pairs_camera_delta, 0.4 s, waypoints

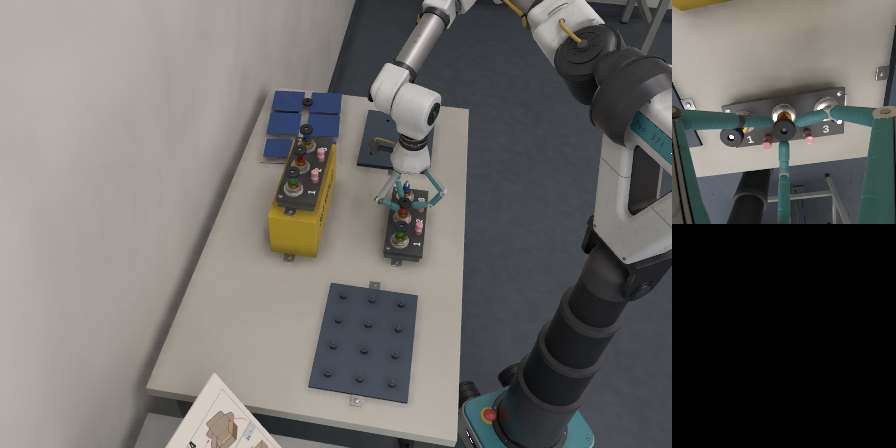R 155 -31 1395, -2 68 74, 75 -48 45, 35, tips 0 -24 167, 20 12 167, -21 12 168. Base. Camera 1063, 2 -67 -74

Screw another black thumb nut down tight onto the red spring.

position x=+0 y=+1 z=+0 rotation rx=+0.9 ry=-41.6 rz=-45.5 grip=-1 thumb thumb_x=+0 thumb_y=+1 thumb_z=+0 index index_x=-2 index_y=-1 index_z=+0 middle middle_x=+0 middle_y=+0 middle_z=+0 | base forward=+0 left=-1 turn_left=+0.0
